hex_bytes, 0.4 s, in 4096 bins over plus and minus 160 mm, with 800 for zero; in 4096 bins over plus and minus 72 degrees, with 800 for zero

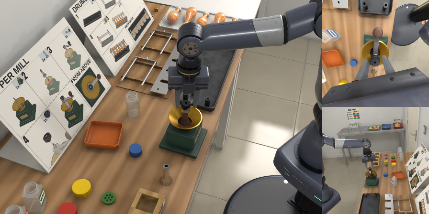R 78 808 832, 0 100 0, 100 0 0, 39. Camera 976, 0 70 71, 100 0 0

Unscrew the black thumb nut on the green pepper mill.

7FE7F58047FD805ACCFF8
